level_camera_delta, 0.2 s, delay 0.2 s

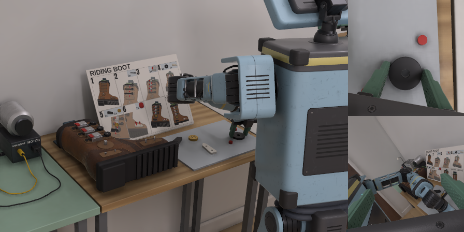R 578 493 1896, -99 7 -14, -11 35 93, 110. L 304 952 1915, -13 94 32, 94 1 35, 53. Base. Camera 978, 2 42 91, 100 -5 0

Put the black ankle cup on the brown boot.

L498483499500500500490
